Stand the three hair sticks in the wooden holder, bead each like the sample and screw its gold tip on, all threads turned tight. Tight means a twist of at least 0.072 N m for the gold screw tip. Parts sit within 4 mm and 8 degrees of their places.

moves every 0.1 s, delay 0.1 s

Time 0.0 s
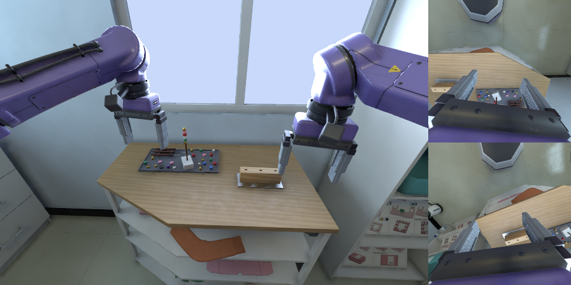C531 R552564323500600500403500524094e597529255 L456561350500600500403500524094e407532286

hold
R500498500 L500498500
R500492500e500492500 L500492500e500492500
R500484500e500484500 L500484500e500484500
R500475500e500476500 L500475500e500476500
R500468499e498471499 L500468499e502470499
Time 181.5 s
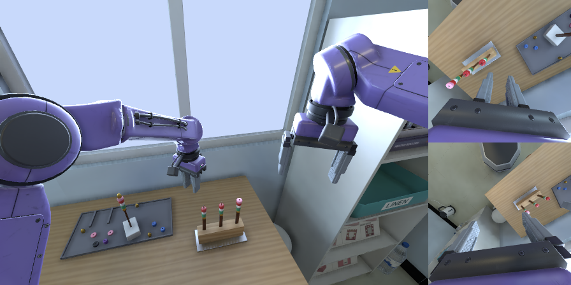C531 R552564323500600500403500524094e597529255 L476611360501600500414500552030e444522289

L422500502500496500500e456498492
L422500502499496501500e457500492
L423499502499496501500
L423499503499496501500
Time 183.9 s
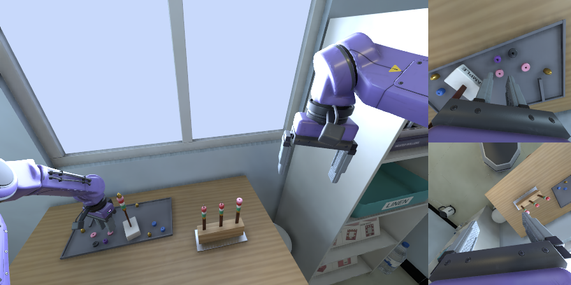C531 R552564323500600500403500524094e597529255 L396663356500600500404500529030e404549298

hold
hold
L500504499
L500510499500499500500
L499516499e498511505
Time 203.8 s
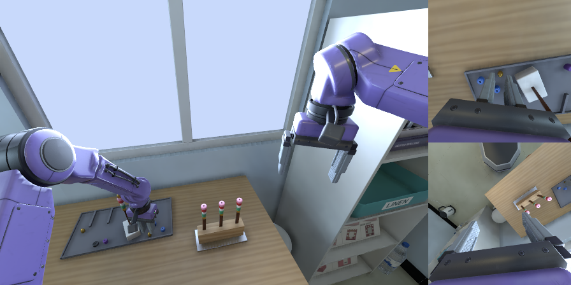C531 R552564323500600500403500524094e597529255 L436663354500600500401500512023e429541305

hold
L500504500
L499509500
L499515500
L499518500
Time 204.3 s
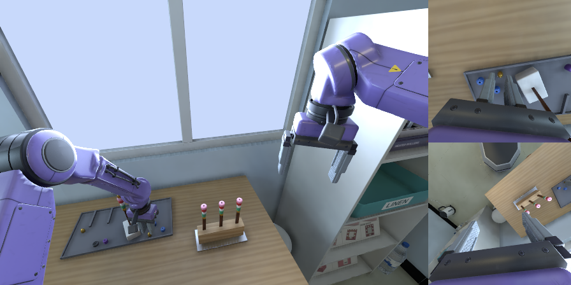C531 R552564323500600500403500524094e597529255 L436665354500600500401500512023e429542306

L500516500
L500511499
L500506500
hold
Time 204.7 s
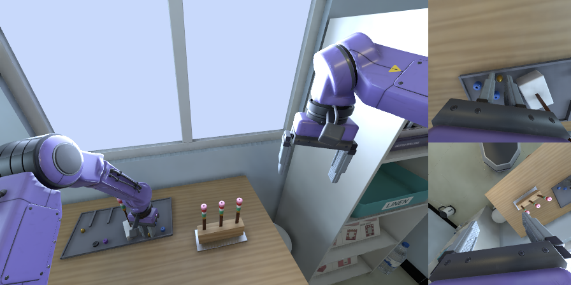C531 R552564323500600500403500524094e597529255 L436669354500600500401500512023e430545307

L500501500
hold
L500500500500499500477
hold
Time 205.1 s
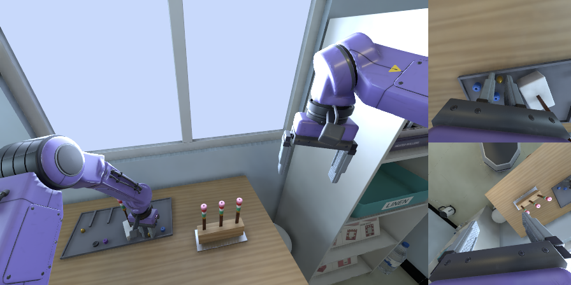C531 R552564323500600500403500524094e597529255 L436670354500600500401500511014e430545307

hold
hold
L500499500
L500494500
L500486500
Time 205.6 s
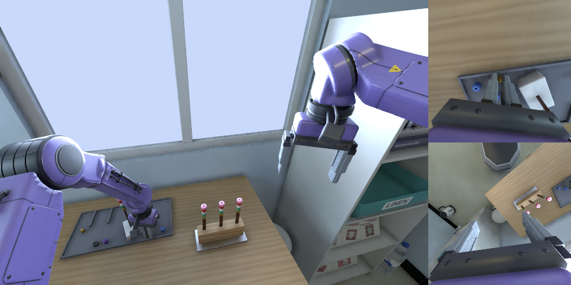C531 R552564323500600500403500524094e597529255 L436670354500600500401500511013e430545307

L502472499
L506458498
L514447497e501466476
L522440496
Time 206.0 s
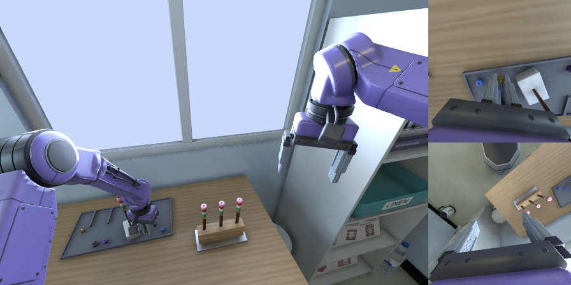C531 R552564323500600500403500524094e597529255 L437661354500600500401500511013e430538302

L531440496
L539442497499501500500
L547446499
L552450501
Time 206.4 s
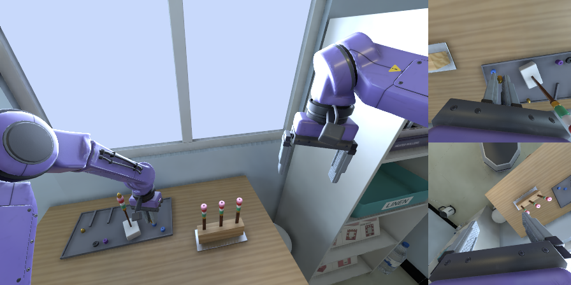C531 R552564323500600500403500524094e597529255 L447642353500600500401500511013e434527294

L556455502
L559459502
L561463503
L563466504
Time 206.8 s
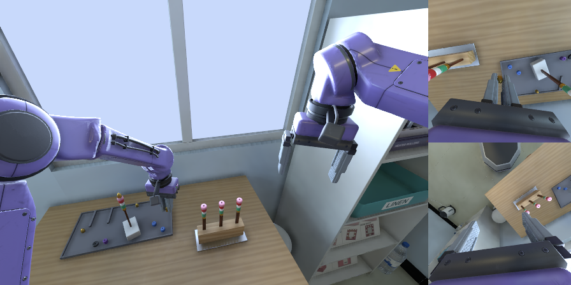C531 R552564323500600500403500524094e597529255 L464628354500600500401500511013e443523290

L565468505
L566469505
L566470505
L566471505
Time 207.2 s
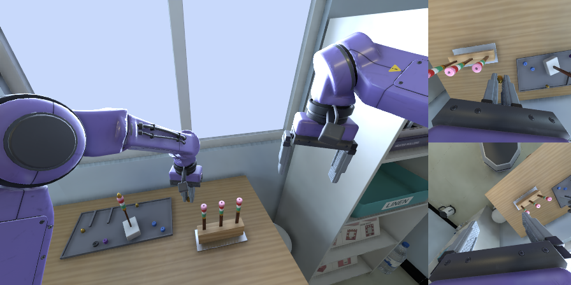C531 R552564323500600500403500524094e597529255 L484618355500600500401500512013e454523289

L566472505
L566474505
L567478505
L567485504
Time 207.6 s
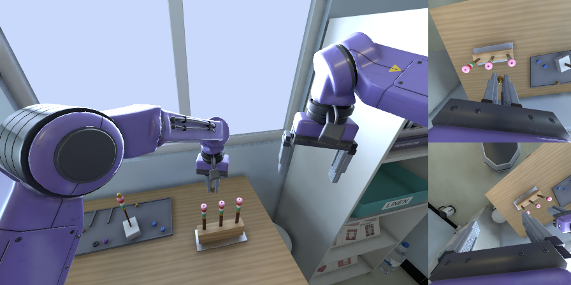C531 R552564323500600500403500524094e597529255 L505609357500600500401500512013e465527290

L557502504
L543519503
L525527502
L511525501
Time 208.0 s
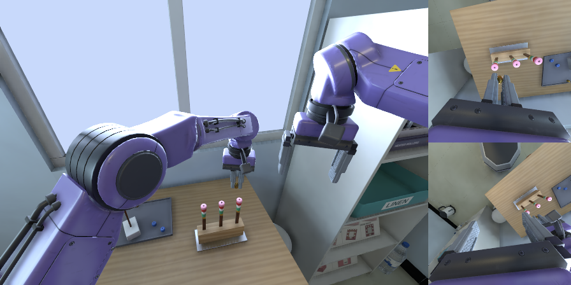C531 R552564323500600500403500524094e596529255 L522609359500600499401500512013e474536294

L503516500
hold
hold
hold
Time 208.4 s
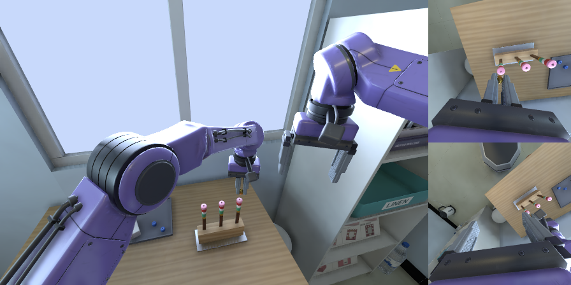C531 R552564323500600500403500524094e597529255 L524615359500600500401500512013e476537294

hold
L498505499
L497509498
L497513498
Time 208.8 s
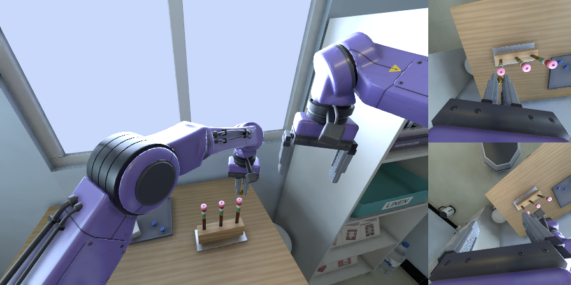C531 R552564323500600500403500524094e597529255 L524616358500600500401500512013e475537294

L498513498
L499512499
L499509499
L500506500
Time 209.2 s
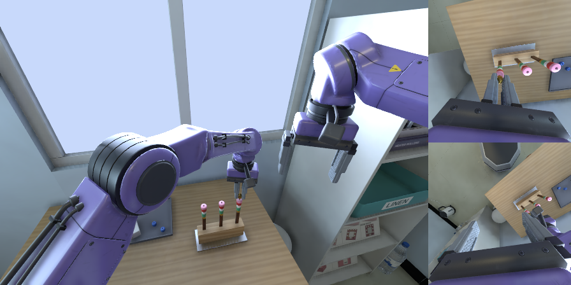C531 R552564323500600500403500524094e597529255 L524620358500600500401500512013e476538295

L500504500
L500503500
L500503500500503500500
L500502499500521500500
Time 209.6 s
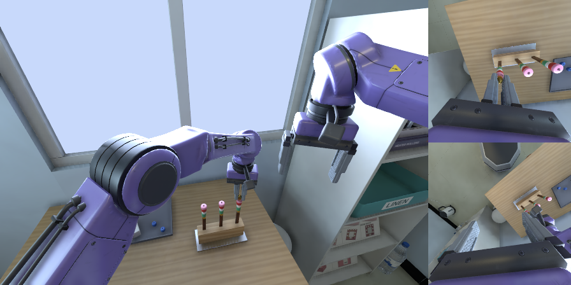C531 R552564323500600500403500524094e597529255 L524621358500600500401500513013e476538295

L500502499500542500500
L500502500500559500500
L500502500500568500500e481505515
L500502500500571500500
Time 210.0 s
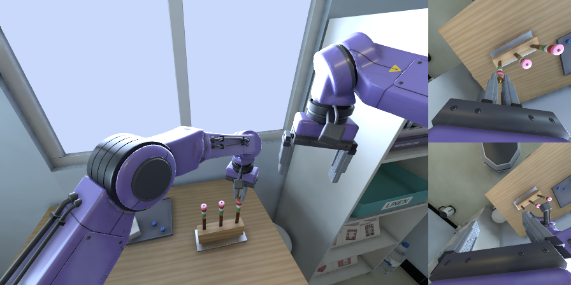C531 R552564323500600500403500524094e597529255 L524621358500600500420500560013e472539298

L500502500500572500500
L500502500500571500500
L500502500500571500500
L500502500500572500500
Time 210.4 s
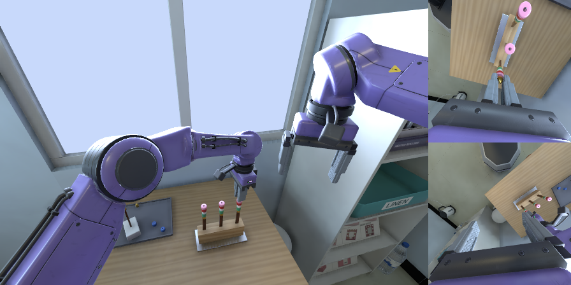C531 R552564323500600500403500524094e597529255 L524621358500600500493500600013e467541302

L499502500500572500500
L500502500500572500500
L499502500500572500500
L500502500499572500500
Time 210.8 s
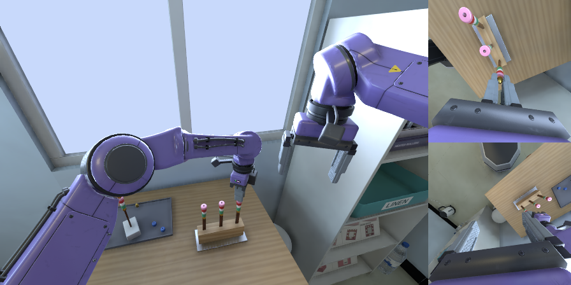C531 R552564323500600500403500524094e597529255 L524621358500600500558500582013e462544306

L500502501500572500500e485517513
L500502501500571500500
L499502501500571499500
L499502500500572499500
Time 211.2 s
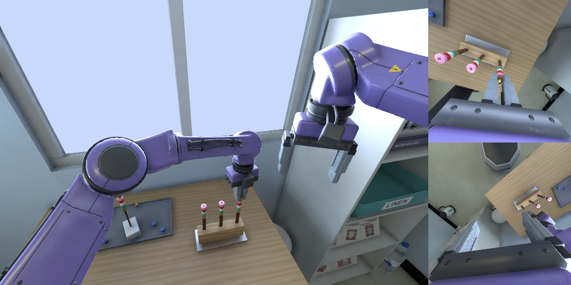C531 R552564323500600500403500524094e597529255 L524621358500600500598500518013e458549309

L499502500500572500500
L500502500500572500500
L500502500500568500500e491518509
L500501501500550500500
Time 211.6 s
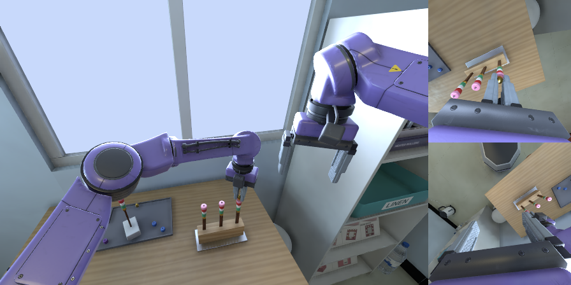C531 R552564323500600500403500524094e597529255 L524621358500600500583500444013e455553312

L500501501500529499500
hold
hold
hold
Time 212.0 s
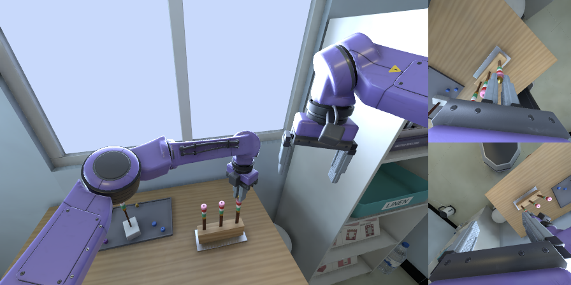C531 R552564323500600500403500524094e597529255 L524621358500600500567500426013e454556313

hold
L500501500500499500510
L500502500500496500509
L500504500500489500500
L500504500500480500500
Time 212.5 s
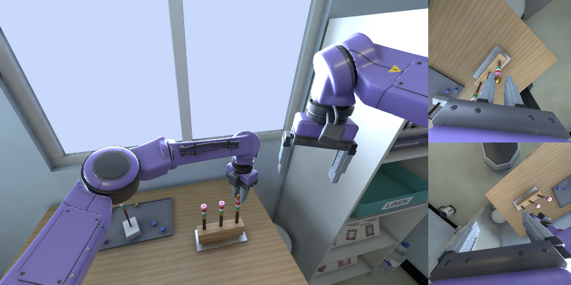C531 R552564323500600500403500524094e597529255 L524622358500600500568500427022e454556313

L500503499500462500500
L500502499500445500500
L500500500499432500500e508486493
L500500500499427500500
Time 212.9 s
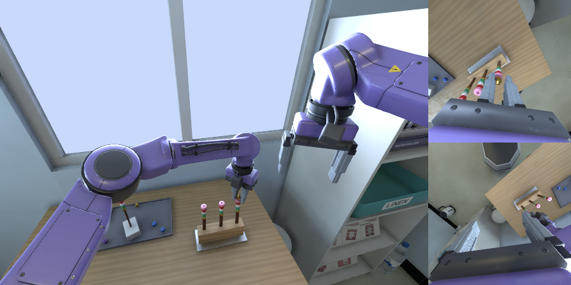C531 R552564323500600500403500524094e597529255 L524623358500600500595500470022e456552311

L500499500500425500500
L500500500500424500500
L500500500500424500500
L500499500500424500500
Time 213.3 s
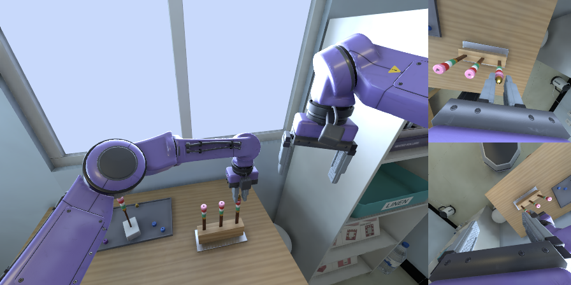C531 R552564323500600500403500524094e597529255 L524623358500600500592500540022e459547308

L500499500499424500500e514488489
L500499500499424500500
L500500500499424500500
L500500500500424501500
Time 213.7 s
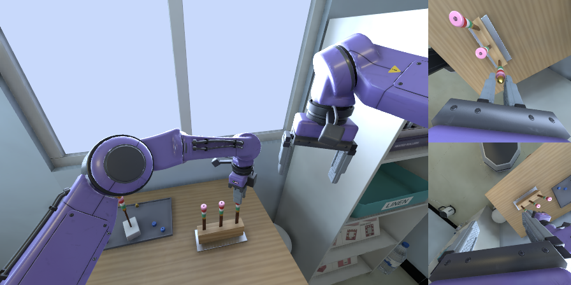C531 R552564323500600500403500524094e597529255 L524623358500600500532500595022e464543304

L500500500500424501500
L500499500500424501500
L500499500500424500500
L500500500500424500500
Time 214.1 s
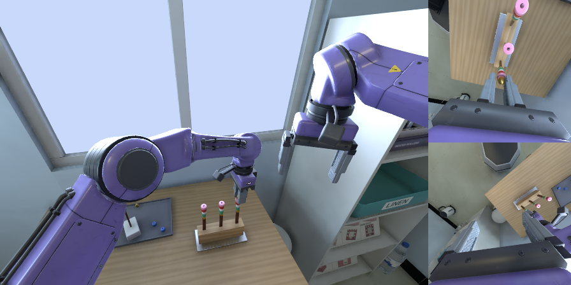C531 R552564323500600500403500524094e597529255 L524623358500600500452500588022e470540300

L500500500500424500500
L500500500500424500500e513497490
L500500500500424500500e508499494
L500499500500424500500e503499498
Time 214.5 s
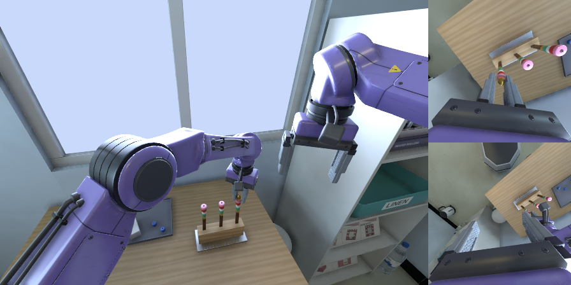C531 R552564323500600500403500524094e597529255 L524623358500600500403500523022e475539296

L500500499499424500500e501500499
L500500500500428500500e501500499
L500500500500447500500
L500500500500469500500
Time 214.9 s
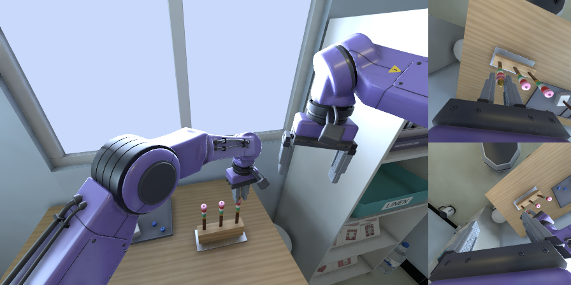C531 R552564323500600500403500524094e597529255 L524623358500600500416500446022e476539296

hold
L500500500500496500478
hold
hold
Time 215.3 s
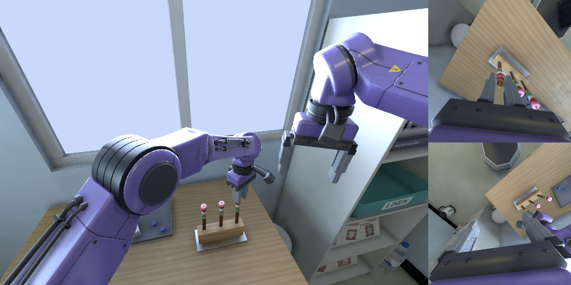C531 R552564323500600500403500524094e597529255 L524623358500600500427500431013e476539296

hold
L500500500500504500500
L499500500500522500500
L499500500500543500500
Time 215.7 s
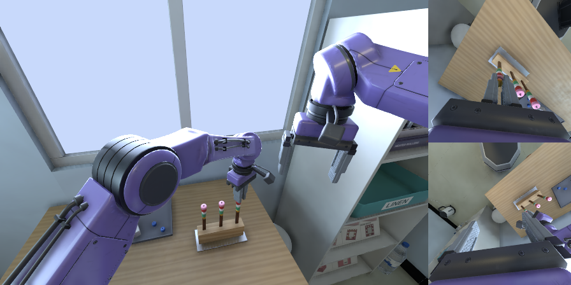C531 R552564323500600500403500524094e597529255 L524623358500600500424500436013e475539296

L499500500500560500500
L500500500500569500500
L500500500500571499500
L500500500500572499500
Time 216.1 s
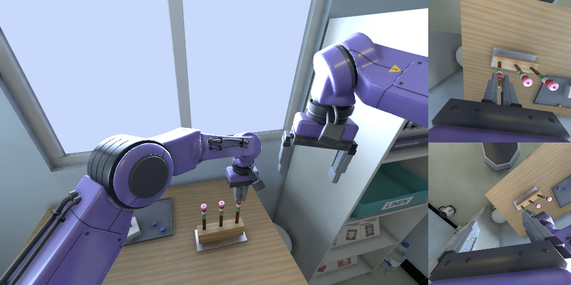C531 R552564323500600500403500524094e597529255 L524623358500600500400500499013e471540299

L500500500500572499500
L500500500500573500500e481509514
L500500500500573500500
L501500500500572499500
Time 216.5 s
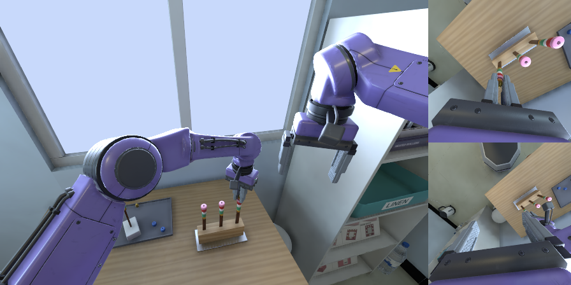C531 R552564323500600500403500524094e597529255 L523623358499600500429500570013e466542303

L500500500500572499500
L500500500500572499500
L500500500500572499500
L500500500500572499500e485515512
